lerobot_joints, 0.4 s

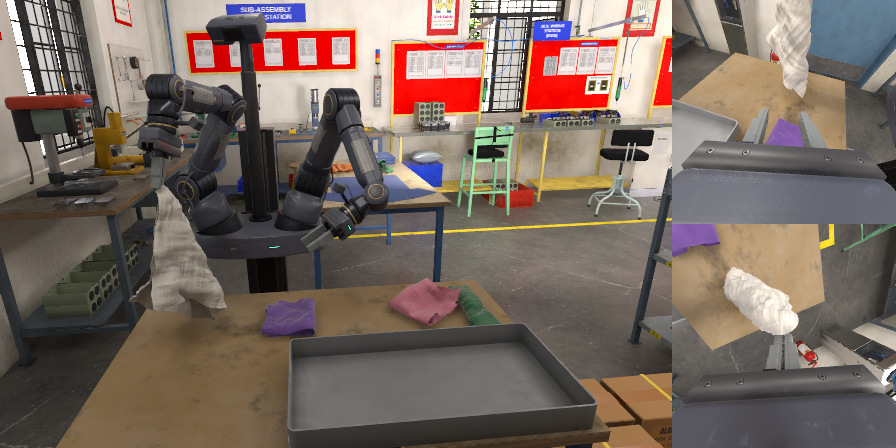R joints -61 53 -93 68 -145 -79 85, 560 -169 444, 32 -13 -94, 92 -20 34, 2. L joints -1 34 -29 100 63 72 -136, 496 177 251, 22 -85 -48, -97 -26 1, 44. Torso joints 579. Base. Camera 1581 164 665, -95 7 -32, 9 100 -3
{"right_j1.pos": -60.7, "right_j2.pos": 53.3, "right_j3.pos": -93.1, "right_j4.pos": 68.3, "right_j5.pos": -145.2, "right_j6.pos": -79.4, "right_j7.pos": 85.0, "right_grip.pos": 1, "left_j1.pos": -1.0, "left_j2.pos": 34.3, "left_j3.pos": -29.4, "left_j4.pos": 100.1, "left_j5.pos": 63.0, "left_j6.pos": 72.4, "left_j7.pos": -135.8, "left_grip.pos": 40, "t1.pos": 578.9, "forward.pos": 0.0, "left.pos": 0.0, "turn_left.pos": 0.0}

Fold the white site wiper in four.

{"right_j1.pos": -60.7, "right_j2.pos": 54.3, "right_j3.pos": -97.8, "right_j4.pos": 62.5, "right_j5.pos": -144.6, "right_j6.pos": -88.9, "right_j7.pos": 78.1, "right_grip.pos": 0, "left_j1.pos": 0.0, "left_j2.pos": 39.4, "left_j3.pos": -24.9, "left_j4.pos": 96.6, "left_j5.pos": 66.8, "left_j6.pos": 75.5, "left_j7.pos": -138.7, "left_grip.pos": 45, "t1.pos": 579.3, "forward.pos": 0.0, "left.pos": 0.1, "turn_left.pos": 0.0}
